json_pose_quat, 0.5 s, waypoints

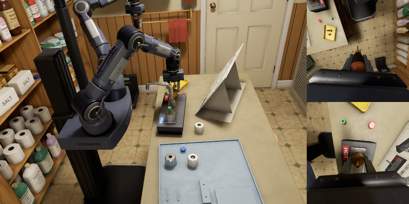R 414 148 108, -1 0 -100, 99 11 -1, 38. L 189 491 381, 0 -1 -100, -94 34 -1, 29. Base. Camera 489 -1052 867, -14 81 -57, 99 10 -10
{"right": {"position": [0.414, 0.148, 0.108], "rotation": [0.001, -0.669, -0.744, 0.003], "gripper": 0.038}, "left": {"position": [0.189, 0.491, 0.381], "rotation": [0.001, 0.576, -0.818, 0.004], "gripper": 0.029}, "base": [0.000, 0.000, 0.000]}

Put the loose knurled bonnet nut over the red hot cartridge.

{"right": {"rotation": [0.001, -0.669, -0.743, 0.004], "gripper": 0.053}, "left": {"gripper": 0.000}}
